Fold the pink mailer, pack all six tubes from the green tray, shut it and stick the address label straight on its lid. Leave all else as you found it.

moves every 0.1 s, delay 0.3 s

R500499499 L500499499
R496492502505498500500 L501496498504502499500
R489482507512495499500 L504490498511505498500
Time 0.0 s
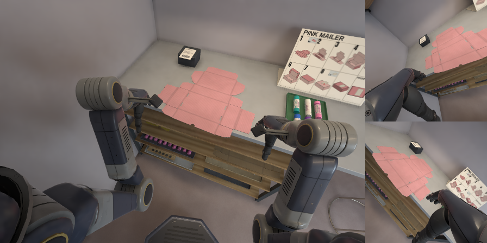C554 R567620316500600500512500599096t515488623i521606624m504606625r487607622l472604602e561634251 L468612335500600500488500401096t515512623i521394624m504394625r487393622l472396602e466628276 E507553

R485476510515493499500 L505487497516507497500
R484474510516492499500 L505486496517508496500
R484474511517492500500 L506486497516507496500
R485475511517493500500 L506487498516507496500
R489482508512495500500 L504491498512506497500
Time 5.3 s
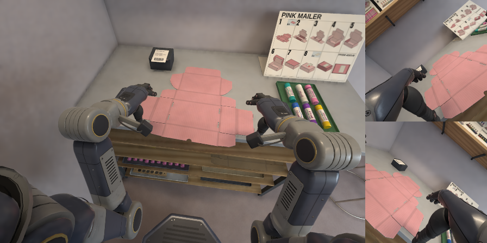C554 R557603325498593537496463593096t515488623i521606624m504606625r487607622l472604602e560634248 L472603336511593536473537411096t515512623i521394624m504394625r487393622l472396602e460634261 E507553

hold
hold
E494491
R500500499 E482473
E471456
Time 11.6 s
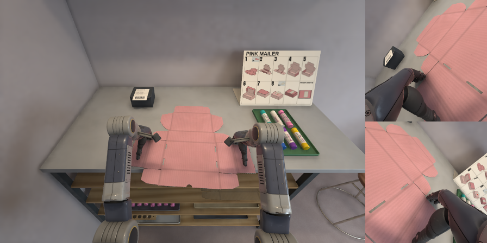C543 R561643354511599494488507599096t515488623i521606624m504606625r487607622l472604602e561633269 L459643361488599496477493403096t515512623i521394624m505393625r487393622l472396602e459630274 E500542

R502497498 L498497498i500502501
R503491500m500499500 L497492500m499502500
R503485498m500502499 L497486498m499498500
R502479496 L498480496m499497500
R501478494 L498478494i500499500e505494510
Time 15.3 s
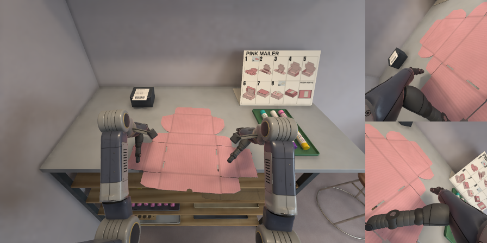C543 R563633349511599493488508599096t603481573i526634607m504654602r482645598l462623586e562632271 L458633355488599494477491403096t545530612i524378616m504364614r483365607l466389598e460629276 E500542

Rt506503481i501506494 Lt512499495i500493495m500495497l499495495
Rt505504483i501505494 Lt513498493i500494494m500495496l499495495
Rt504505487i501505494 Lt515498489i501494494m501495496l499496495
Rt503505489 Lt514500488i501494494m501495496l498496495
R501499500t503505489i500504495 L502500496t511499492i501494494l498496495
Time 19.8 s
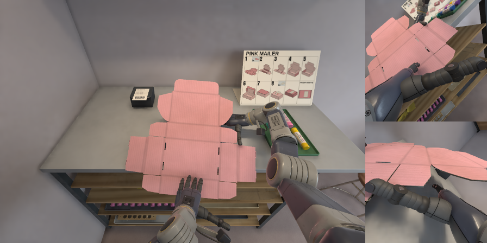C543 R553649387477597508409476534096t622501531i526644597m504654602r482645598l461625584e571599304 L510656303502599511477511403096t622498532i526357597m506354611r482355597l461376585e442639233 E500542

R499500499 Lm495495492
L499501500m495496493
Lm498501500
Lm502503505
L500496499m503504506
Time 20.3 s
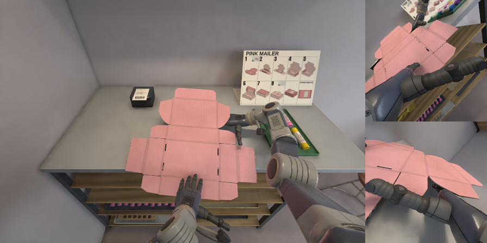C543 R553650387477597508409476534096t622501531i526644597m504654602r482645598l461625584e571599304 L510656303502599511477511403096t622498532i526357597m502343596r482355597l461376585e442639233 E500542

L500492500m505505508
L500491500m505505507
L500491500m501502503
L500491501m499500499
L500491503m498498498
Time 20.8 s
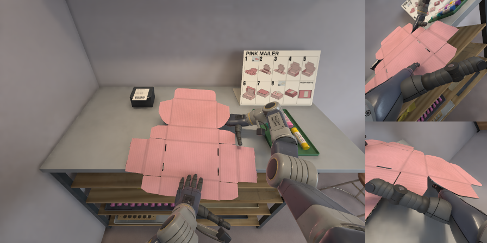C543 R553650387477597508409476534096t622501531i526644597m504654602r482645598l461625584e571599304 L510654303502599510477511403096t622498532i526357597m505347602r482355597l461376585e442640234 E500542

L502490514
L505489526499500500500m499499499
Ri501500500 L506489532r501500500
L507489533499500500500m500498498
L506489533499500500500m500496495
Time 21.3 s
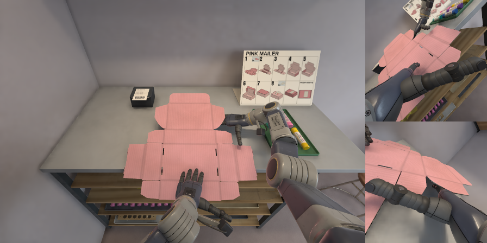C543 R553649387477597508409476534096t622501531i526644597m504654602r482645598l461625584e571599304 L511649308502599510477510403096t622498532i526357597m505346602r482355597l461376585e447640237 E500542

L506490532499500500500
Ri499500500 L506495527m500498497
L505501521500500500500
L503507513m500498498
Ri499499500 L502511507m500494492
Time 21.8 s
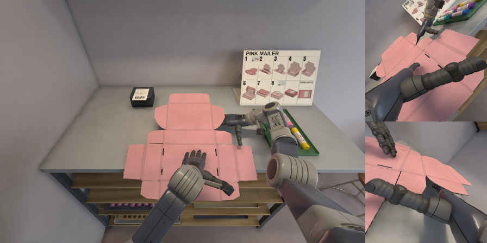C543 R553650387477597508409476534096t622501531i527643597m504654602r482645598l461625584e570599304 L515644326502600507477507403096t622498532i526357597m504345601r483355598l461376585e460638251 E500542

L501513504
Ri500500499 L500513504m501495492
Ri502502498 L500513502m501497494r499501501
Ri503500501 L500512500m501498496r500503503
Ri503498503 L500512499i501500501m500502503r500505505
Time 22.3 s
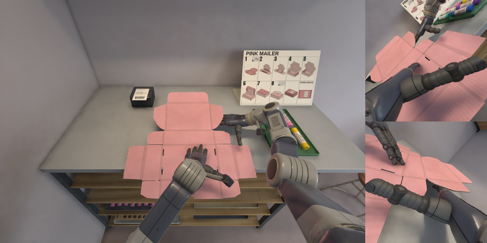C543 R553650387477597508409476534096t622501531i525642598m504654602r482645598l461625584e571599304 L517648333502600508477508403096t622498532i526357597m504340594r482354596l461376585e462637254 E500542

Ri503498503 L499513498i501502504m499503505r501507507
Ri501500500 L499514498i502504505r501509509
Ri500504495 L499514498i502506506m499503504r502509511
Ri498508491 L499511497i503500500r502506508
Ri496510487 Li504495493m499503503r503506507
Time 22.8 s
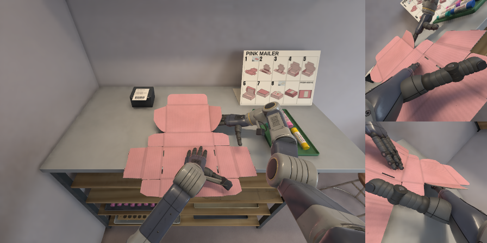C543 R553650387478597508409476534096t622501531i529640601m504654602r482645598l461625584e570599304 L517653334502599510477510403096t622498532i527355596m505341596r482354596l461376585e460638252 E500542

Ri496510486 Li503495493m499504505r503507507
Ri497506490 Li502496493m499507508r503506506
Ri501501498 Li499498496m500512513
Ri505495507 Li498500500m500514515r504507507
Ri508488514 Li498501501m501515515r504509509
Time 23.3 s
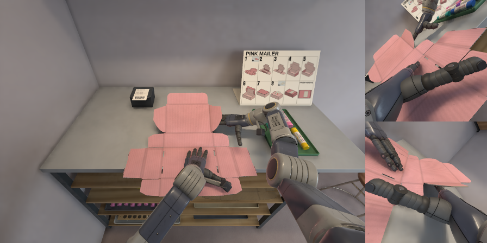C543 R553650387477597508409476534096t622501531i524649589m504654602r482645598l461625584e571599304 L517654334503599512477512403096t622498532i530353592m504342596r482354596l461376585e459638251 E500542

R497497496500499500500i510487513 Lm501514515
R494493492500497499500i509486512 Li499500500m501514514r503508509
R491489489500495499500i506495505 Li500497496
R489488488501494500500i500503499 Li500495493r502506507
R488488488501494500500i494511490 Li500496495m500512513r502506506
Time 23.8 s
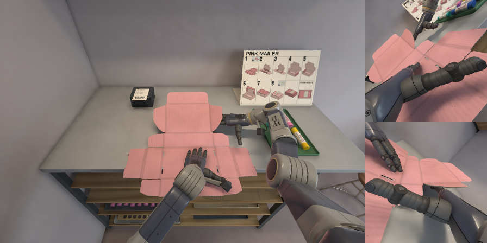C543 R553649386477597508409476534096t622501531i530636604m504654602r482645598l461625584e570600304 L517653335503599513477513403096t622498532i527356596m505345599r483356598l461376585e459638251 E500542

R489487488500494500500i488514485 Li500501501m500511512r502504504
R492485486500493499500i488511487 Li500503504m499511512r502503503
R496482482500492499500i490510485 Li500504505m499513514r501502502
R498481478500492500500i498506490 Lm500515515r501502501
R500484475500492500500i509503495 Lm500514514r501502501
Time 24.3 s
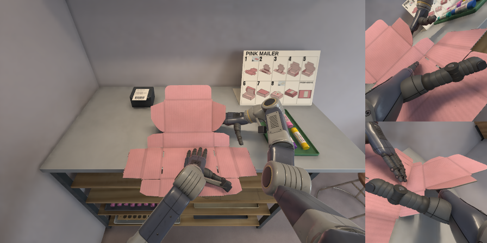C543 R548642381476597506406475525096t622501531i523643597m504654602r482645598l461625584e568605302 L517653335503599513477513403096t622498532i527353593m504345600r483356598l461376585e459638251 E500542

R500488474500492500500i513496505 Li500501501m501512512r502502501
R500493473500492500500i512489513 Li499502502m501512513r502501502
R500499472500492500500i512491511 Li499503503m502514514r502502504
R500504472499492500500i511494507 Li499504504m502515515r502505507
R500509473499493500500i508494507 Li499504505
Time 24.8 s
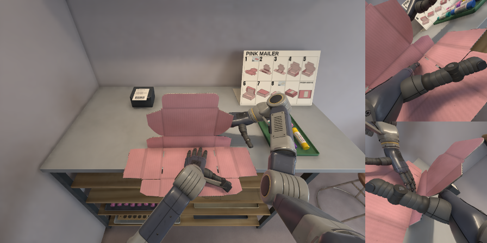C543 R548634368476597503404476511096t622501531i526647591m504654602r482645598l461625584e568610298 L517654334503599513477513404096t622498532i527356596m504344599r482355596l461376585e459638251 E500542

R500513474500495500500i501495506 Li499504505m502515515
R501514476i493499502 Li499503504m501515515r501504505
R501515480i487503497 Li499502502m501515514r500504503
R500516484i488504494 Li499501501r499500499
R499515487500498499500i495504493 Li500501500m500514513r499495493
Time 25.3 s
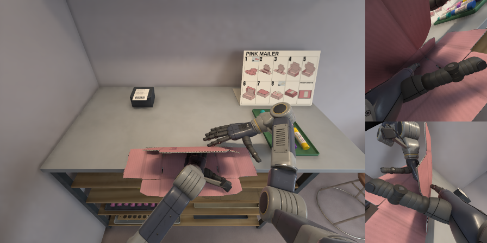C543 R548638354475597500403475500096t622501531i531640601m504654602r482645598l461625584e567619291 L517653335503599513477513404096t622498532i527357598m505346601r483356599l461376585e460638251 E500542

R498513491i508503495 L498511496i501499499
Ri513498503m504498502 Li502499499r500495493
Ri513491513m509495506 Li502499499m501515514r500495493
Ri512491514m511492509 Li502500500m502515514r500495493
Ri513491512m512489510 Li502501501
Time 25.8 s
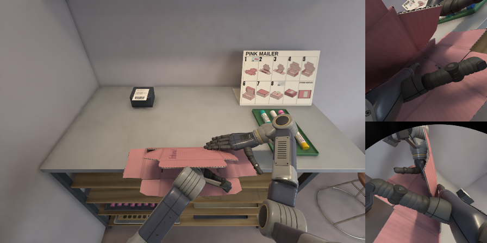C543 R549644348473596500404473501096t622501531i515650586m500656598r482645598l461625584e566625284 L517654334503599513477513404096t622498532i526356596m504346601r482354596l461376585e459638251 E500542

Ri512490513m511489510 Li501503503m502515514r500495493
R498501500i512488514m510489510 Li499504504m502514514r500495493
R499492509i512489513m508491509 Li498505506m501514514
R499485518500497496500i512488512m504494506 Li497506507m500513513r498496493
R499483524501499496500i512488511m497501500 Li496507507m499512513
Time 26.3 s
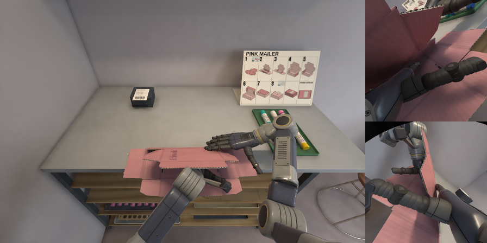C543 R548643348472596500404472503096t622501531i520647592m507652603r482645598l461625584e566625284 L517654334504599513477513403096t622498532i528356595m505345599r483352595l461376585e459638251 E500542

R500485528502502497500i509491508m491507493 Li496507508r497496493
R500488531501504498500i502499502m493507493 Li496507507
R499493532501506499500i492508493 Li497506507m501513514r499495493
R498499532501509499500i488512487 Li499506506m503514514r501498497
R500505530501510499500i487506493m500501499 Li500504505m504515515r502501501
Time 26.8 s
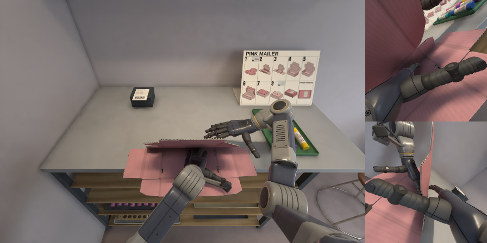C543 R548635360475597500403475504096t622501531i536634605m506650606r482645598l461625584e567616293 L517654334504599513477513404096t622498532i526357597m503345599r481351593l461376585e459638251 E500542

R503509527500510497500i487505492 Li501503503m505514514r502503504
R510506519499509494500i499505493 Li502501500m505515514
R520498508499508490500i506505494 Li502496494m505514514r500499499
R527491501498507487500i509503496 Li501496494r499497496
R529489497496506486500i505501499 Li499497495m503515515r499495493
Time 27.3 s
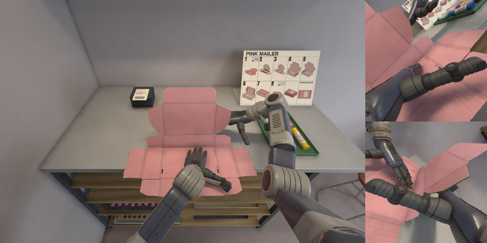C543 R549637376479598503404479520096t622501531i518643598m505653602r482645598l461625584e568607301 L517653335503599513477513404096t622498532i527357598m505345601r482354596l461376585e459638251 E500542

R528489496496506485500i502498502 L499507495493500502500i499501501m501515515r499498497
R527490493495507486500i500497503 L499502493493498502500i499502504m499514515r500501500
R526490491495507486500 L499498491494497502500i499502504m497514515
R527488489495507486500i500499501 L498495490495497501500m495514514
R523487483495509488500 L497494490496496501500m494510510r500498497
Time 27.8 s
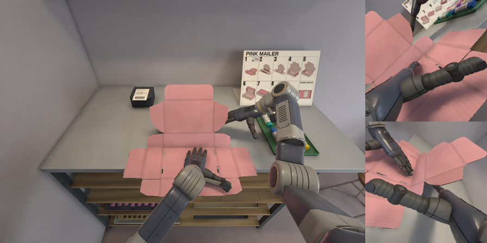C543 R565633376505600498406505532096t622501531i527645595m505653602r482645598l461625584e572603302 L517653334503599512478512403096t622498532i527355593m506344599r482352593l461376585e459638251 E500542

R516486471496512492500 L497492490496496501500m494505504
R511486462498513496500 L493489487497497501500m496500499
R507487459499513498500e506523480 L485485483497498500500m500495493
R504488461499513499500e518517477 L479483480497499500500m504493493
R501492475499508500500e519508483 L474482477m504496496
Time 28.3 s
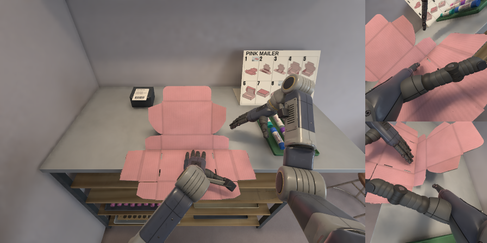C543 R578626364523596487416527548096t622501531i527643597m505653602r482645598l461625584e576605298 L516649329501600508484508402096t622498532i527356597m500353608r482355598l461376585e461638251 E500542

L473481476498500501500
R498500499 L481488485m501501501
R498500500 L493496495
L499499499499500500500m501500500
hold
